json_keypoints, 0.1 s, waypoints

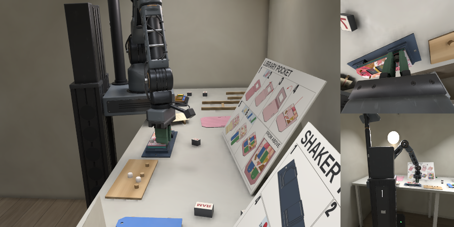R 124 -385 44, 0 0 -100, -42 -91 0, 13. Base. Camera 120 -1320 401, 3 96 -28, 100 -5 -5
{"arm": {"points": [123.7, -384.6, 163.9, 131.2, -370.1, 43.9, 117.3, -399.8, 44.0]}, "base": [0.0, 0.0, 0.000]}

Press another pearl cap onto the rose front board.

{"arm": {"points": [123.6, -384.4, 163.7, 132.9, -366.4, 43.6, 115.4, -403.3, 43.7]}, "base": [0.2, 0.0, 0.000]}
